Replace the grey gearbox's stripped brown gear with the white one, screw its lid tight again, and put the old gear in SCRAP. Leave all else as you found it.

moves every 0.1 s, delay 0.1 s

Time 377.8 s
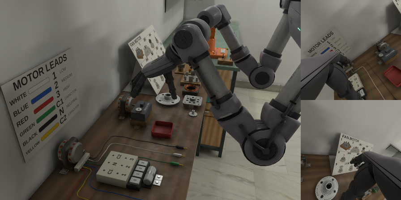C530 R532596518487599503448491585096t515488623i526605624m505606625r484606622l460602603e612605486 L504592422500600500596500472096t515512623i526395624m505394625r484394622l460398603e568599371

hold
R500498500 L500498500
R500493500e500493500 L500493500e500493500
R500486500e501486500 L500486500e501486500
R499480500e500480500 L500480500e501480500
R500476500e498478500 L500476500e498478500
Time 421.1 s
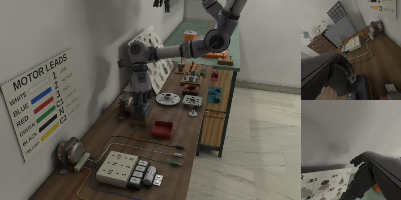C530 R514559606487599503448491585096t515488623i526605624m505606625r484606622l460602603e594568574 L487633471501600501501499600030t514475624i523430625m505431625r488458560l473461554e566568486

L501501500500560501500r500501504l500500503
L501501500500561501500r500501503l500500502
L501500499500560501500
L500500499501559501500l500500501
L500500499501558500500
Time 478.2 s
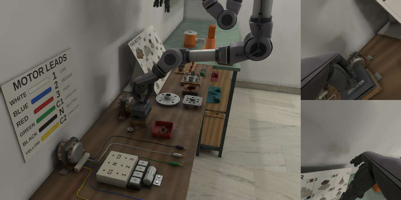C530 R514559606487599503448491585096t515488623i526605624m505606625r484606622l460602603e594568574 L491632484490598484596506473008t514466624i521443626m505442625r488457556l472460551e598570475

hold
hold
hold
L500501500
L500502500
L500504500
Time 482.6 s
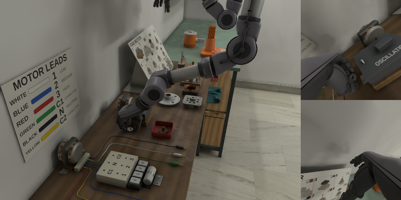C530 R514559606487599503448491585096t515488623i526605624m505606625r484606622l460602603e594568574 L480652458500600500596500473030t515476624i522431626m505431625r489459566l473462559e575567453

hold
L500501500
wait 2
Lt500498500i500503500m500502500
Lt500495500i499506500m500505500
Lm500505500
Lt500496500i499507500m500506500
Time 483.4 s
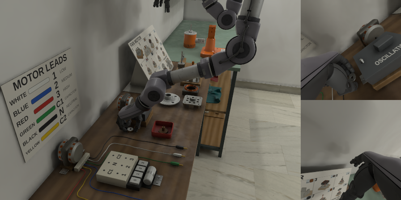C530 R514559606487599503448491585096t515488623i526605624m505606625r484606622l460602603e594568574 L479652458500600500596500473024t515473624i522434626m505434626r489459566l473462559e575567453

Lt500496500i499507499m500506500
Lt500501500i500503499m500506500
Lt500497499i500504499m500502499
L501501500t501488497i499507498m500504498r500500498l500500498
Lt502479494i499511497m500507496r500500497
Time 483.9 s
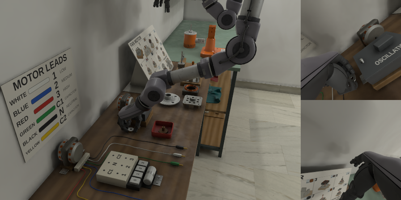C530 R514559606487599503448491585096t515488623i526605624m505606625r484606622l460602603e594568574 L480652458500600500596500473019t515473624i522438626m505439626r489459566l473462559e575567453

Lt502477493i499512496m500509496l500500497
L501499500i499513496m500510496r500500497
L501493500t502478493r500500497l500500498
L500484500l500500498
L500471502r500500497l500500498
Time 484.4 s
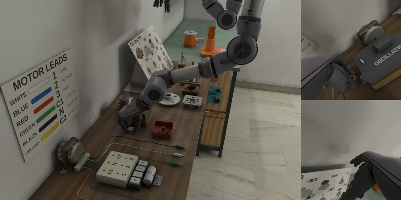C530 R514559606487599503448491585096t515488623i526605624m505606625r484606622l460602603e594568574 L480651458500600500596500473016t515470624i522439626m505439625r489459561l473462556e575567453

L501463504500498500500
L503467505500484499500m500510495r500499497l500499498
L503476506500469499500
L503484508500456500500
L503488507500450501500r500499498l500499498
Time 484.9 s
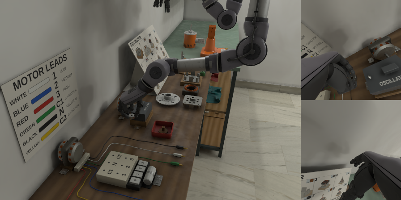C530 R514559605487599503448491585096t515488623i526605624m505606625r484606622l460602603e594568574 L481635460501600500600499502016t514470624i522439626m505439625r488458557l473461553e583568453

L503491507500448501500
L504492507500446500500
L503493508499447500500
L504494508499448500500
L504495509499447500500
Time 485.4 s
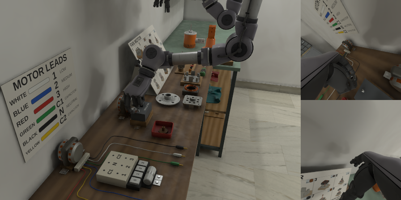C530 R514559606487599503448491585096t515488623i526605624m505606625r484606622l460602603e594568574 L483631463500600500557500582016t514470624i522439626m505439625r488458556l472461551e580571472

L505495509500447499500
L504496509500447499500
L504497508500447499500t504478492m500509496r500499500l500499499
L504498508500447499500
L503499507500450499500
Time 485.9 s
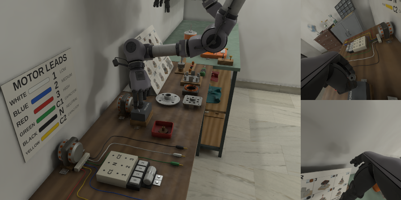C530 R514559606487599503448491585096t515488623i526605624m505606625r484606622l460602603e594568574 L486629468499600501466499594016t515470624i522439626m505439625r488457555l472460551e560566484

L504503506500461498500
L504507506500472498500
L503509505501486499500
L501508503
L500505500
